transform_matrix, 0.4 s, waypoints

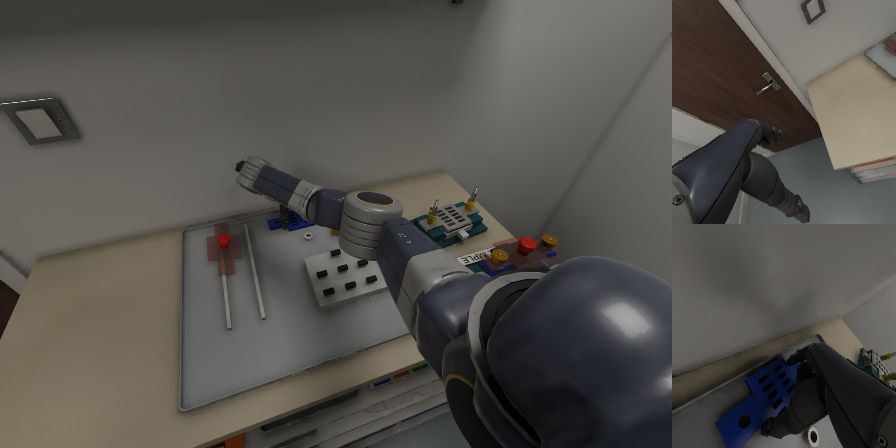R 689 -320 18, 0 -1 -100, 24 -97 1, 59, tips 15 -3 125, 15 99 125, 6 44 72, -10 41 63, -21 39 57. L 368 452 346, 0 0 -100, -100 0 0, 96, tips 15 12 123, 21 -106 124, 4 -106 125, -13 -107 122, -28 -104 102. Base. Head -34 44. Camera 101 -45 606, 59 -41 -70, -57 -83 0
right matrix: 0.970 0.244 0.005 0.689 0.244 -0.970 -0.010 -0.320 0.002 0.011 -1.000 0.018; gripper: 0.059; thumb: 0.015 -0.003 0.125; index: 0.015 0.099 0.125; middle: 0.006 0.044 0.072; ring: -0.010 0.041 0.063; little: -0.021 0.039 0.057
left matrix: 0.000 -1.000 -0.002 0.368 -1.000 0.000 -0.002 0.452 0.002 0.002 -1.000 0.346; gripper: 0.096; thumb: 0.015 0.012 0.123; index: 0.021 -0.106 0.124; middle: 0.004 -0.106 0.125; ring: -0.013 -0.107 0.122; little: -0.028 -0.104 0.102
base: 0.000 0.000 0.000
head: -0.601 0.768

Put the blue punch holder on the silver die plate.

right matrix: 0.968 0.253 0.004 0.689 0.253 -0.968 -0.010 -0.322 0.002 0.011 -1.000 0.037; gripper: 0.044; thumb: 0.016 0.020 0.125; index: 0.016 0.077 0.128; middle: 0.006 0.044 0.067; ring: -0.010 0.041 0.059; little: -0.020 0.040 0.054
left matrix: 0.000 -1.000 -0.002 0.368 -1.000 0.000 -0.001 0.452 0.001 0.002 -1.000 0.346
